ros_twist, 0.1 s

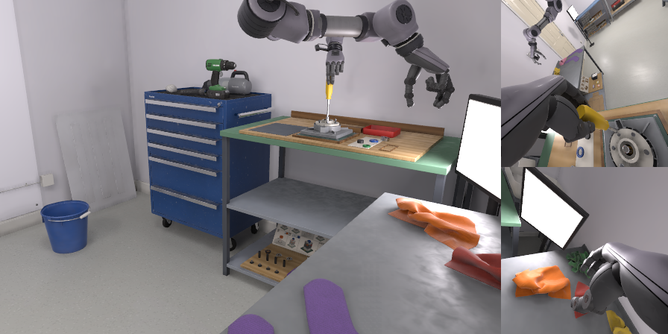R 380 -400 1120, 0 0 -100, 98 -18 0, 53, tips 15 13 124, 24 81 125, 5 81 126, -11 40 66, -27 38 59. L 411 376 1111, 3 -5 -100, 36 93 -4, 18, tips 15 -27 124, 22 -63 125, 5 -59 125, -12 -43 56, -28 -40 51. Base. Camera -215 -1330 1243, 15 95 -29, 99 -15 1

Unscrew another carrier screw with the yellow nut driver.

right_twist: {linear: {x: 0.000, y: 0.000, z: 0.000}, angular: {x: 0.00, y: 0.00, z: 0.00}}
right_gripper: {position: 0.053}
right_thumb: {thumb_x: 0.000, thumb_y: 0.000, thumb_z: 0.000}
right_index: {index_x: 0.000, index_y: 0.000, index_z: 0.000}
right_middle: {middle_x: 0.000, middle_y: 0.000, middle_z: 0.000}
right_ring: {ring_x: 0.000, ring_y: 0.000, ring_z: 0.000}
right_little: {little_x: 0.000, little_y: 0.000, little_z: 0.000}
left_twist: {linear: {x: 0.009, y: 0.003, z: -0.010}, angular: {x: 0.00, y: 0.00, z: 0.00}}
left_gripper: {position: 0.004}
left_thumb: {thumb_x: 0.000, thumb_y: 0.000, thumb_z: 0.000}
left_index: {index_x: 0.000, index_y: 0.000, index_z: 0.000}
left_middle: {middle_x: 0.000, middle_y: 0.000, middle_z: 0.000}
left_ring: {ring_x: 0.000, ring_y: 0.000, ring_z: 0.000}
left_little: {little_x: 0.000, little_y: 0.000, little_z: 0.000}
cmd_vel: {linear: {x: 0.000, y: 0.000}, angular: {z: 0.00}}
